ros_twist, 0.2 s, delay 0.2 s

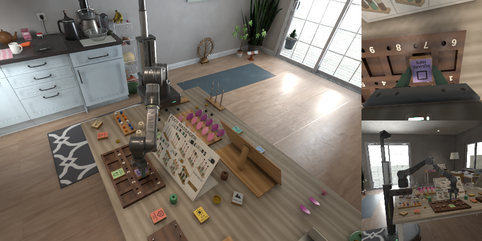R 609 -422 63, 0 0 -100, 100 0 0, 53. Base. Camera 1301 -629 1042, -63 42 -65, 53 84 3

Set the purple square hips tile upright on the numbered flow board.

twist: {linear: {x: 0.001, y: 0.003, z: -0.002}, angular: {x: 0.00, y: 0.00, z: 0.00}}
gripper: {position: 0.042}
cmd_vel: {linear: {x: 0.000, y: 0.000}, angular: {z: 0.00}}
